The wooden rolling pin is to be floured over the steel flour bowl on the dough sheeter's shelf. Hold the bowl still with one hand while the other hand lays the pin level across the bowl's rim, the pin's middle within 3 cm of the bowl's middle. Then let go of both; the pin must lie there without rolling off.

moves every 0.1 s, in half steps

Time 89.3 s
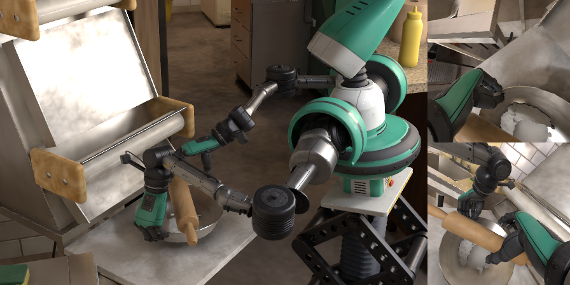C526 R479703608472594480407469482085t515496624i521596625m504596625r487597622l473597606e549669700 L458727579522590537545457578000t515460624i521448625m504446625r487452622l473450609e529681532

R563450522e510446545 Lt500497499i500502499m500501499
R569462523e512450543 Lt500501500i500499500m500499500r500499500
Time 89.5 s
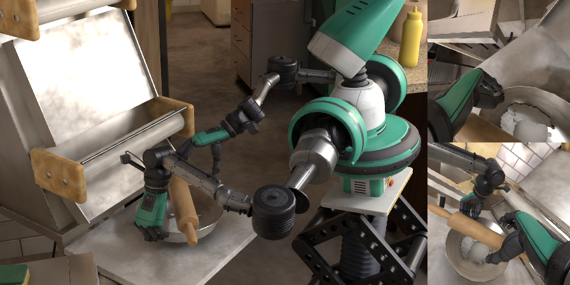C526 R486698611472594480407468482085t515497624i521596625m504596625r487597622l473597606e550664705 L458727579522590537545457578000t514461624i521448625m504446625r487452622l473450609e529681532

R565472522 Lt500501500i500499500r500498500l500498500
R556480519e511470529 L500496500t500502500i500498500m500498500r500497500l500497500
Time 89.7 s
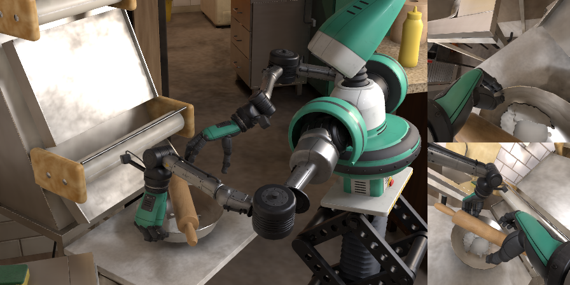C526 R493696613472594480407468482085t515497624i521596625m504596625r487597622l473597606e551660709 L458727579522590537545457578001t514462624i521446625m504445626r487450622l473450609e529680532

R541486512e510464520 L499486496t500502500i500498500m500497500r500497500l500496500
R527492507e508466510 L494472489t500505500i500493500m500494500r500493500l500494500
